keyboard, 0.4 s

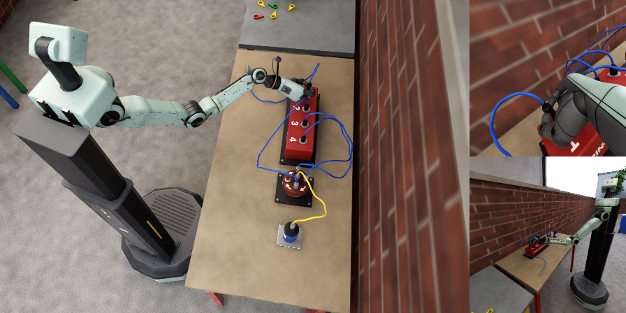R 278 1335 1084, 74 50 45, 53 -3 -85, 6, tips 23 38 128, 24 71 131, 8 55 74, -13 52 66. Base. Camera 2345, -5 88 48, 100 6 0

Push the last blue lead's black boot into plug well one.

> f9 w1 i4 e1 l3 x6
